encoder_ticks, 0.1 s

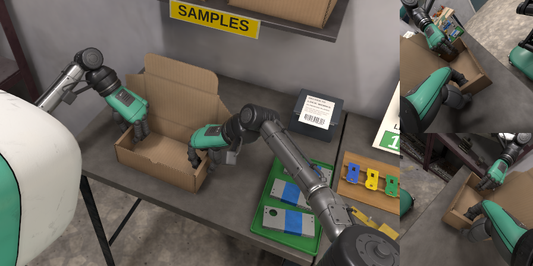R joints 79 31 -82 77 105 -60 -52, 535 -29 886, 0 1 -100, 3 100 1, 7, tips 15 31 125, 23 53 124, 6 53 124, -10 43 55, -22 42 50. L joints 47 21 -17 75 65 -100 -71, 544 175 884, 2 1 -100, 1 100 1, 4, tips 14 -37 123, 22 -56 124, 6 -56 124, -10 -43 55, -22 -42 51. Torso joints 262. Base. Camera 36 -227 1549, 64 27 -71, 42 -91 3
2952,2403,1114,2921,3245,1365,1456,7,15,31,125,23,53,124,6,53,124,-10,43,55,-22,42,50,2583,2292,1854,2900,2788,914,1237,4,14,-37,123,22,-56,124,6,-56,124,-10,-43,55,-22,-42,51,262,0,0,2048

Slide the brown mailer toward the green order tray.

2953,2403,1117,2919,3247,1361,1456,11,15,29,125,23,56,124,7,56,124,-10,44,55,-22,42,51,2582,2289,1852,2888,2787,920,1231,0,17,-66,110,21,-44,119,5,-44,118,-10,-43,56,-21,-42,51,262,0,0,2048
